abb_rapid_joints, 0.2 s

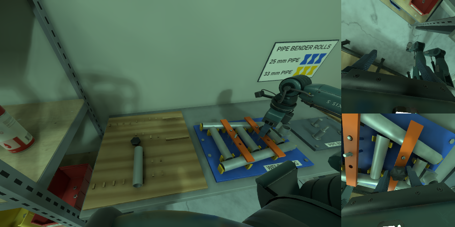R joints 106 105 -109 106 -95 87 -17, 294 -546 81, 1 0 -100, 32 -95 0, 46. L joints 107 118 -88 139 -82 107 -152, 201 421 175, 0 0 -100, 8 -100 0, 110. Torso joints 373. Base. Head -24 40. Camera 107 -35 491, 70 -31 -64, -41 -91 0
T_ROB_R: MoveAbsJ [105.7,104.8,-109.3,105.5,-95.1,86.8,-17.2], vmax, fine, tool0;
T_ROB_R: g_MoveTo 45.9;
T_ROB_L: MoveAbsJ [107.2,117.6,-88.1,139.4,-82.2,107.3,-152.5], vmax, fine, tool0;
T_ROB_L: g_MoveTo 110.0;
Set_torso [373.5];
Set_base [0.0,0.0,0.0];
Set_head [-23.9,40.0];

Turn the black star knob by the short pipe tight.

T_ROB_R: MoveAbsJ [105.5,104.6,-109.0,105.5,-95.3,87.0,-46.5], vmax, fine, tool0;
T_ROB_L: MoveAbsJ [107.3,117.4,-87.8,139.3,-82.0,107.5,-152.4], vmax, fine, tool0;
Set_torso [372.1];
Set_base [-0.1,0.0,0.0];
